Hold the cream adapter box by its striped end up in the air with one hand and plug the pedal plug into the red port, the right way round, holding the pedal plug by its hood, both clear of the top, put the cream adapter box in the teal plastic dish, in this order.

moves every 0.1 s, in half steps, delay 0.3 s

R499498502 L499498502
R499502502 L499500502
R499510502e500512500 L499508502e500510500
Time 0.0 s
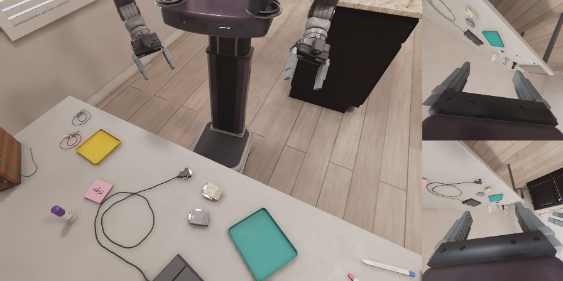C552 R449619418542565437584498554094e424513455 L566613389473555421594531489094e582512436

R499520502e500522500 L499520502e500522500
R499530502e502530501 L499530502e497532501
R500538500e500538500 L500538500e500540500
R500546500e499546497 L499546502e503548497
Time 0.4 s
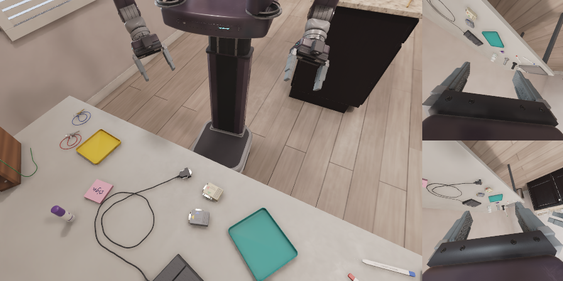C552 R449623418542566437584498554094e423515455 L566616389473555421594531489094e582515436

R499550502e495552496 L499550502e506552496
R499548502e497550497 L499548502e503550497
R497544501e498546499 L497544501e501546498
R499542502e500544500 L499542502e498544499
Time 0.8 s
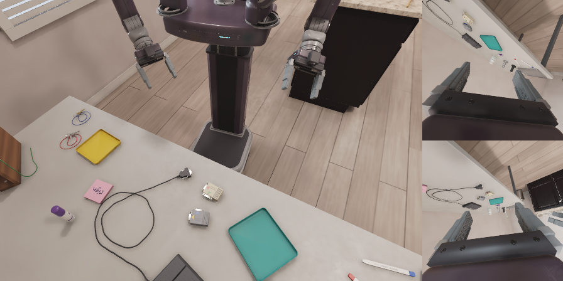C552 R449632418542566437584498554094e423525454 L567625389473555421594531489094e583525435

R499542502e502544501 L499542502e497544501
R499542502e501544503 L499542502e497542501
R499546502e500546500 L499544502e500546500
R499546502e500548500 L499544502e501546498
